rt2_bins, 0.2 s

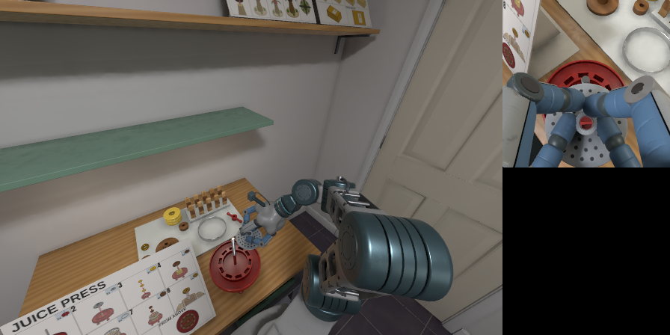R 352 -90 257, 43 51 -75, 21 -86 -46, 21, tips 0 -15 151, 8 0 149, 0 25 156, -24 0 156. Base. Camera 14 114 782, 69 -46 -55, -55 -83 0

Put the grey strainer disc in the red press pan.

0 141 144 125 125 131 128 246 128 128 128 128 128 128 128 128 128 128 128 128 128 128 128
